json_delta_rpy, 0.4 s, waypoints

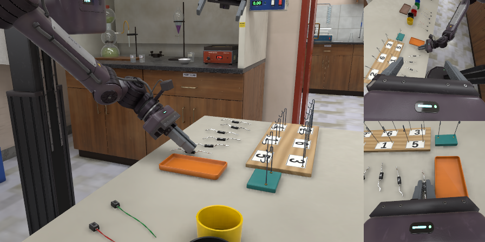R 494 -236 26, 76 -7 -64, -9 -100 0, 9. L 530 35 359, -16 -75 -64, -98 7 17, 110. Camera 648 -999 319, -21 94 -28, 98 22 -1

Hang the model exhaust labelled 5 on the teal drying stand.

{"right": {"position": {"x": 16.1, "y": -21.1, "z": 46.1}, "rotation": {"roll": -4.9, "pitch": -2.5, "yaw": 16.2}, "grip": 0.06}, "left": {"position": {"x": -0.4, "y": 0.0, "z": 0.3}, "rotation": {"roll": 0.0, "pitch": -0.1, "yaw": 0.0}}}
